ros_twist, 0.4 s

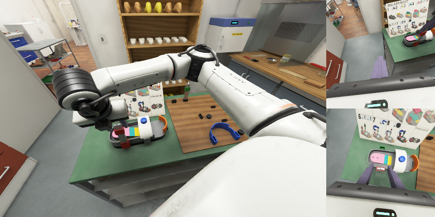R 470 -55 182, 40 -15 -91, -34 -94 1, 52. L 436 331 258, 66 -38 -65, -50 -87 0, 0. Base. Head -35 42. Camera 139 -48 525, 61 -42 -67, -57 -82 0

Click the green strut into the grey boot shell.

right_twist: {linear: {x: 0.026, y: -0.112, z: 0.177}, angular: {x: 0.16, y: 0.03, z: 0.02}}
right_gripper: {position: 0.052}
left_twist: {linear: {x: 0.000, y: 0.000, z: 0.000}, angular: {x: 0.00, y: 0.00, z: 0.00}}
left_gripper: {position: 0.000}
cmd_vel: {linear: {x: 0.000, y: 0.000}, angular: {z: 0.000}}
head: {pan: 0.00, tilt: 0.00}
